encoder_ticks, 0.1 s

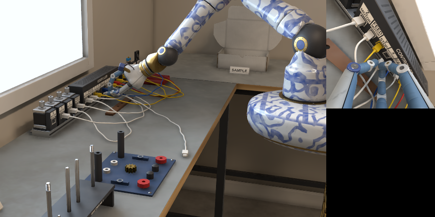R joints 36 58 36 101 10 -26 22, 730 -71 55, 82 2 -57, 26 -90 34, 5, tips 0 -14 146, 2 1 141, -11 11 146. Torso joints 584. Base. Camera 111 1491 527, 25 -92 -31, -96 -27 2
2460,2712,2457,3193,2165,1756,2304,5,0,-14,146,2,1,141,-11,11,146,584,0,0,2048

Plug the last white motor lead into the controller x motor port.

2449,2714,2452,3183,2172,1749,2302,0,0,-6,143,1,1,141,-2,0,141,584,0,0,2048
